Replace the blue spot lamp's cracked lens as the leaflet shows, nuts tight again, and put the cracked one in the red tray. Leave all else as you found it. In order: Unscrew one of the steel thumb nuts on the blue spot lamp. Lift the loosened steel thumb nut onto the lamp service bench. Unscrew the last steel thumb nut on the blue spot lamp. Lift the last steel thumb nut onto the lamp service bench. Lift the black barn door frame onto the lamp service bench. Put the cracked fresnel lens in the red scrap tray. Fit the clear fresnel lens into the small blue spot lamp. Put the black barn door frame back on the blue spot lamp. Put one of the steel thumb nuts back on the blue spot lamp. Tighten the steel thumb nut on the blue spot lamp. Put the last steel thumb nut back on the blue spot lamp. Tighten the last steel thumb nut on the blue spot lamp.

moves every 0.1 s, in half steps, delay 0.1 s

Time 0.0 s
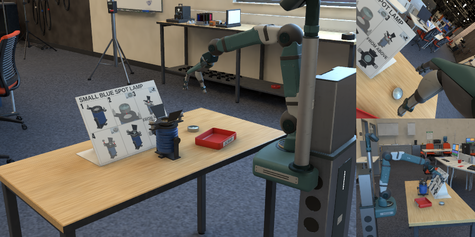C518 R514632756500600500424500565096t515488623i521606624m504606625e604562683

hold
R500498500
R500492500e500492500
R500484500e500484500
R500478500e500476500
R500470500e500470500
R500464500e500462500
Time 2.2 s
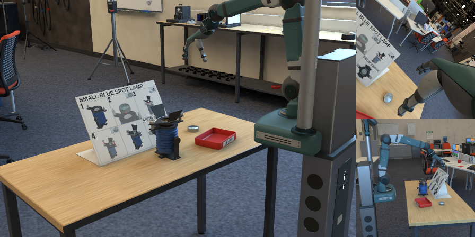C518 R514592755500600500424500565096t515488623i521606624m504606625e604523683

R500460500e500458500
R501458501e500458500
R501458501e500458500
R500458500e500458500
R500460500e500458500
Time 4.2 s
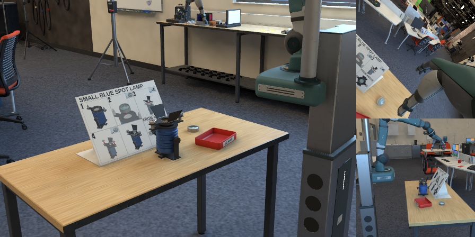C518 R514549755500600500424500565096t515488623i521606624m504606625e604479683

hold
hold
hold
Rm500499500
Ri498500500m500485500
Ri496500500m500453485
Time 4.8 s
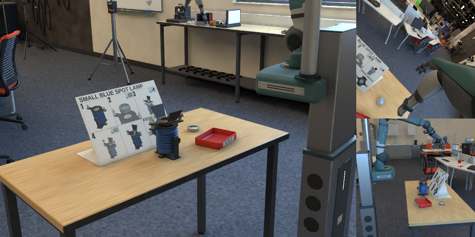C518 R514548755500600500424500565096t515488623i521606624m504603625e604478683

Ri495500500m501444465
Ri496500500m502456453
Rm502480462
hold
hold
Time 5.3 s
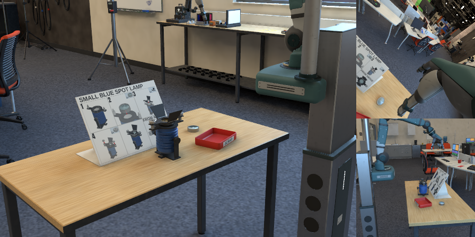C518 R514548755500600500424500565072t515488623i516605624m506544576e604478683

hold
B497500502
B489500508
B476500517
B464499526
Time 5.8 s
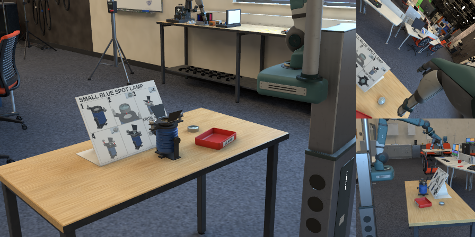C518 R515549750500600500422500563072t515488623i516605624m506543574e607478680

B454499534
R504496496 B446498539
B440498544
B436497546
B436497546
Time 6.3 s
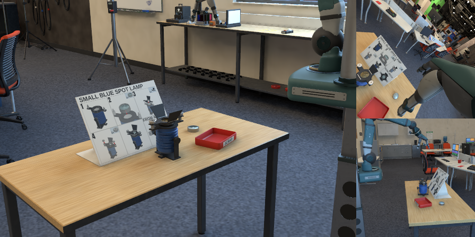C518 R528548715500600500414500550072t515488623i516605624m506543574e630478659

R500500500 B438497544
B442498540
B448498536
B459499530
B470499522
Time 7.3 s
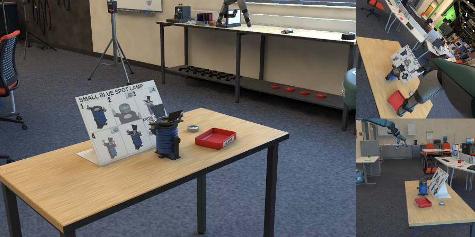C518 R547548676500600500406500533072t515488623i516605624m506543574e658478641

R500500497 B508500546
B509500556
R499500499 B511500565
B512500571
B513500576
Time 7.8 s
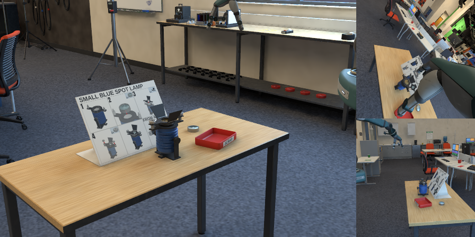C518 R536548647500600500401500512072t515488623i516605624m506543574e651478636

B513501578
B513501578
B512501576
B512501572
B511500565
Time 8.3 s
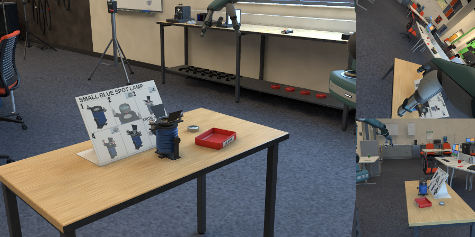C518 R531548607500600500401500484072t515488623i516605624m506543574e645478629

B510500556
B508500546
B506500534
R500500500 B504500521
R500500503 B502500508
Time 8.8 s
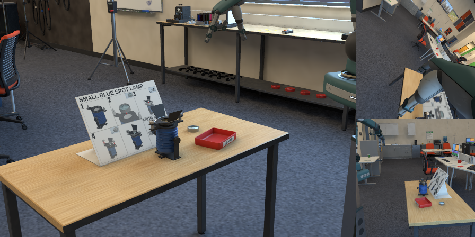C518 R533548585500600500405500469072t515488623i516605624m506543574e642478624

B506500501
B516500500
B528500502
B538500504
B548500506
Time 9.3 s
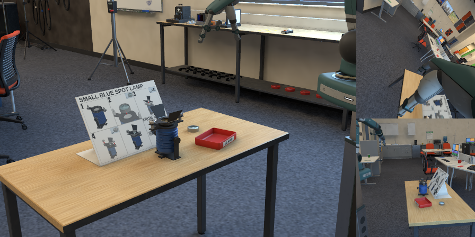C518 R523548581500600500405500468072t515488623i516605624m506543574e632478621

B556500507
R497500500 B561500507
B564501507
B566501507
B566500504
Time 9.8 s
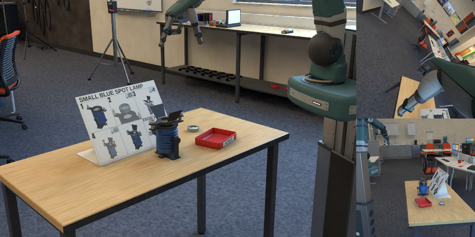C518 R493548567500600500406500466072t515488623i516605624m506543574e601478610

B563500503
B557500505
B551500505
B542500504
B532500504
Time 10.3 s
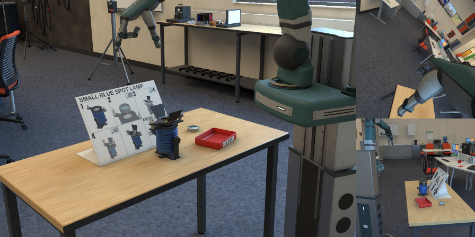C518 R466548555500600500406500465072t515488623i516605624m506543574e573478599

B520500502
B509500500
hold
hold
hold
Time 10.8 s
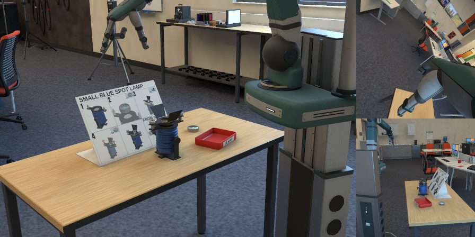C518 R462548553500600500407500464072t515488623i516605624m506543574e568478597

hold
hold
hold
R492510517496506504500t500504501i500492501
R483522536493516507500t500512501i500483501
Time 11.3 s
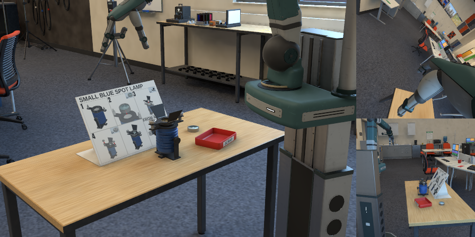C518 R461549554498600499406498466070t515488623i516604624m506543574e569478597

R487536561490524508500t500512501i500484501
R497544581488530508500t500513500i500487500
R507548593488532508500t500512500i500486500
R511548597489534506500t500513500i500487500
R514548597489534503500t500513500i500494500
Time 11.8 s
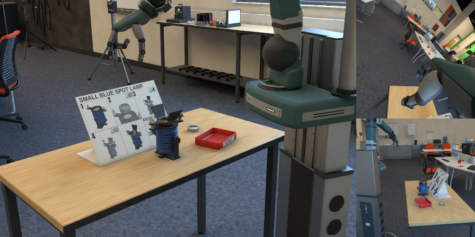C518 R460559571491599491401490490041t515506624i516581625m506543574e572478600

R517550600489534503500t500512500i500495500
R520548600492534503500t500510499i500488498m500500499
R523546599492534503500t500501500i500497500m500501500
R524546598492534503500t500503500i500496500
R524546598492534503500t500500501i500505501m500500501
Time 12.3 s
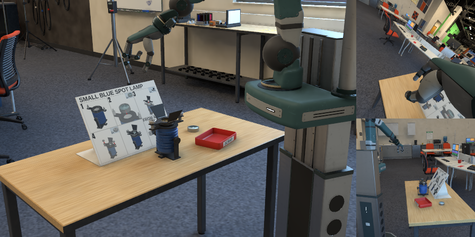C518 R465573598483597484404488525024t515519624i516571625m506544574e576478601

R524546598492536503500t500501500
R524546598492536503500
R526544597492536503500
R526544597492536503500
R528546596493536505500
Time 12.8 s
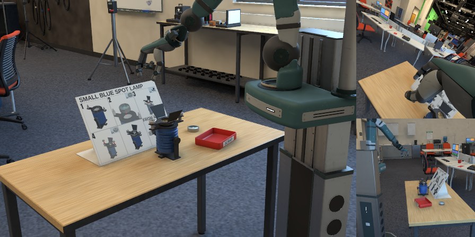C518 R471585622474595481418489556024t515520624i516574625m506543575e572478602

R530544595493534505500
R530544595493534505500
R530546595492536506500
R531546596492536506500
R533546598493536507500
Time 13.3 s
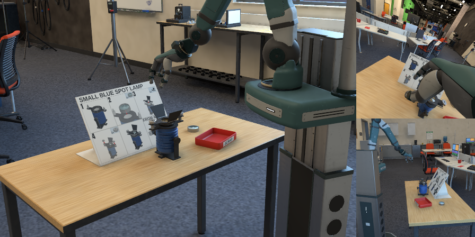C518 R478595643465592483438490578024t515520624i516574625m506543575e563479608

R533546598493534507500
R534546599493534507500
R534548599493534507500
R534548599493534507500
R534546599493532507500
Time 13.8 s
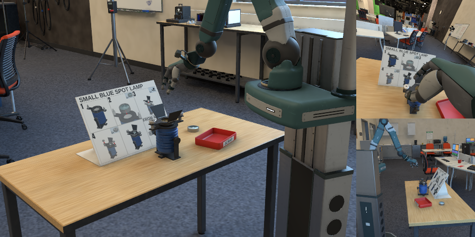C518 R486609670453588490469494595024t515520624i516574625m506543575e550486625

R534548599495532509500
R536548597495532509500
R534548596495530509500
R534546596496530510500
R532546592496528510500
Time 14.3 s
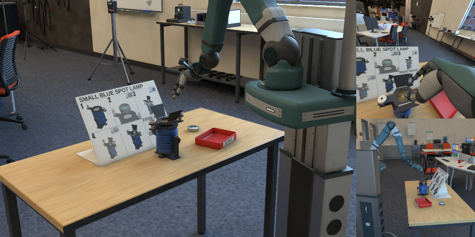C518 R493620692445583498494498600024t515520624i516574625m506543575e545494640

R526546570497520506500
R519542544499512504500
R511526524
R505510510500502500500
hold
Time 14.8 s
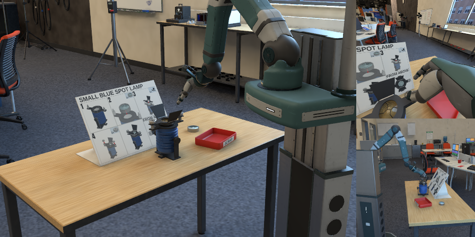C518 R497629705441581504507500600024t515520624i516574625m506543575e543505652

hold
R503518500
R504538498
R503546500
R503546500t500504500i500496500
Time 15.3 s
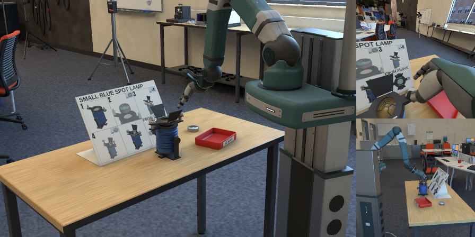C518 R497636705441581504507500600024t515520624i516574625m506543575e541510656

R503544500t500506499i500495499m500500499
R501536499t500503500i500496500
R500522500t500508499i500493499m500500499
Rt500500501i500500501
Rt500508499i500493499m500500499
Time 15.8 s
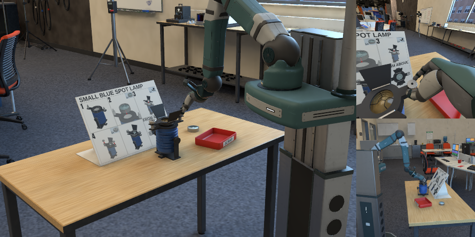C518 R498644705441581504507500600015t516526624i516567625m506543574e538516660

Rt501513497i501489497m500500497
Rt501520494i502481494m500500497
R501500501t502522492i503480493m500500497
Rm500500497
Rt502524492i503479493m500500497
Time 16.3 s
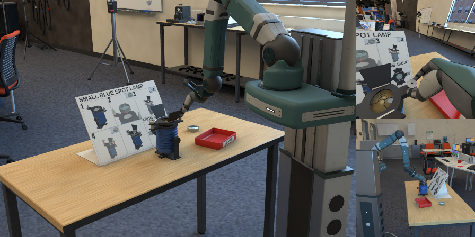C518 R498644705441581504507500600011t515528623i516564624m506543570e538516660

Rm500500497
Rm500500497
R500500500500500500500t502522493i503482494m500500497
Rt503523493i504481493m500500497
R499500501501496496500t502516496i502487496m500500497
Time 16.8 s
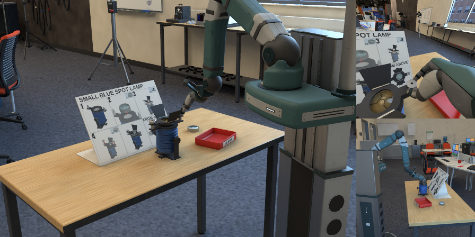C518 R498644705441581504507500600011t515528624i515564625m506543566e538516660

R494496503502478472500t501510498i501493498
R487494505502454448500t501513497i501490497m500501498
R485494502510434436500t501516495i502487496
R486496501520420434500t501519494i503484495
R487498496528412436500t501521493i503481493m500501500
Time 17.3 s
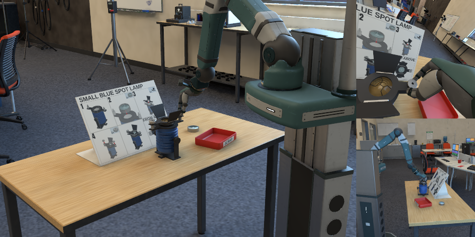C518 R497643705477597494470498595012t516528624i515565625m506544562e539512657

R488498492536408443500t501522492i503479492
R491502489547410451500t501520493i503481493
R494504486555412458500t502521493i504479492
R496504483559424468500t503522493i504478492
R499506483557440476500
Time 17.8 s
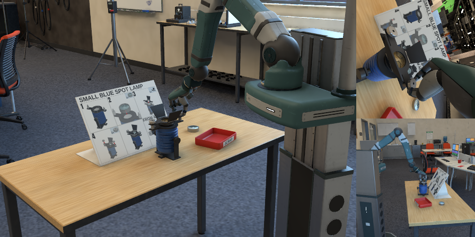C518 R497643705515592535409499542010t514530623i515564624m506545562e536511654

R501504487536464487500
hold
R501500493501498499500
hold
Rt503517495i503484495
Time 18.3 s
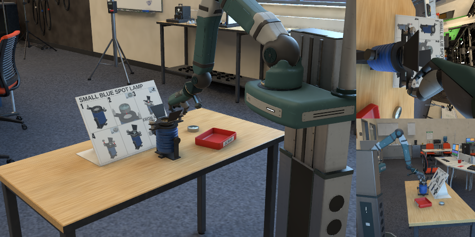C518 R496643705512581558402500520010t514530624i515564624m506545562e534513654

R503500494497504503500t501506499i501494499
R501500496495510509500t500499500i500501500
R503502497484526523500t500497500i499503500
R508502500474544541500t501496500i500505500
R511502502467556551500t502491500i500509500m500499505
R512502505466558555500t502492500i501509500m500498507
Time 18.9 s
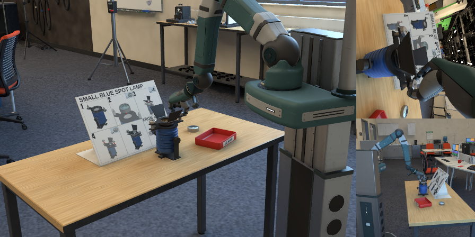C518 R497644704506590544411484544017t513526624i515570625m506545563e535514656

R510504507467554554500t501495500i500507500m500499508
R509504502472546545500i500501500m500500506
R504502496484524526500i499498500m500500505
R499500489i500497500
R495500482499498501500
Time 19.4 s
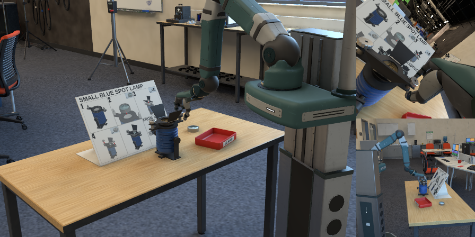C518 R498645703483596524443471577025t515519624i515575625m506544573e536516658

R493500478500496500500
R497500473500496500500i500497500
R507500471
R517500472i500494500
R525500479i500491499
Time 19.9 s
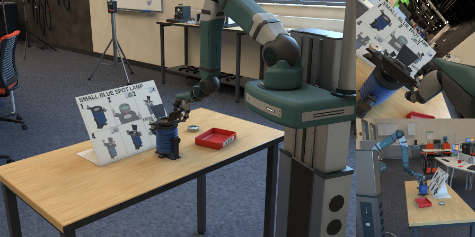C518 R497645697482596523441471576028t515519624i515580626m506543574e534515657

R534500493500504500500i499490499
R537500507500506500500i499490499
R533500520500508500500
R521500527500508500500i499500500
R506500529i499504500
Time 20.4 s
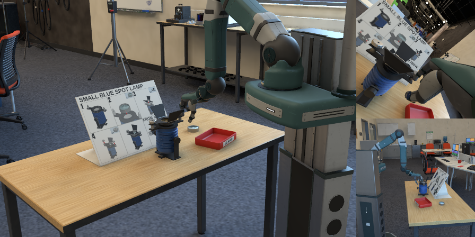C518 R504645698483596524444471578021t515519624i516568625m507543574e537515659

R494500530i499505500
R486500525i499507501
R474500520500498500500i500509501
R469500507500496500500i500508501
R469500496500494500500i501506501
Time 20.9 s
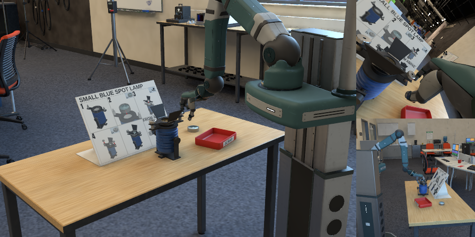C518 R502645703483596524445471578023t515519624i514572625m507543574e538516659

R475500483500494500500
R483498477500494500500i501500500
R496498472500494500500i500498500
R506500470i500496499
R517502475500500500500
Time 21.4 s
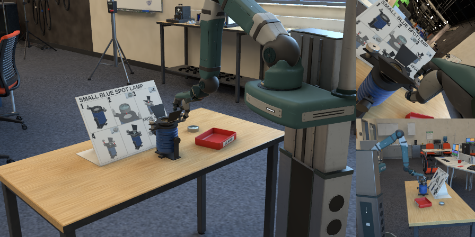C518 R497645699482596523441471575028t515519624i515580626m507543574e534515657

R525500482500502500500i500492499
R532500491500504500500i499491499
R536500505500508500500i498490499
R533500520
R521500530500508500500i498499500
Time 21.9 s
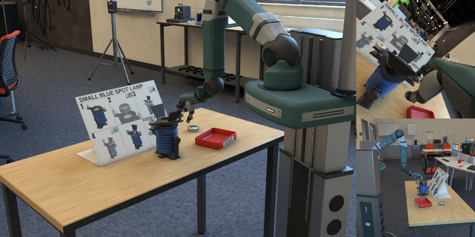C518 R503644696483595524443470577022t515519624i516570625m507543574e537515658

R507502531
R496500531500504500500i498504501
R484500526i499506501
R475500518500498500500i499507501
R471500506499496499500i499507501
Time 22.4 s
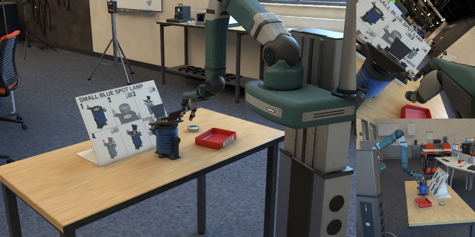C518 R503645703483596524446470579022t515519624i514570625m507543574e537516659

R470500497500494500500i500505501
R475500483500494500500
R485500475500494500500
R496498472500496500500i501498499
R506498470500496500500i501496499
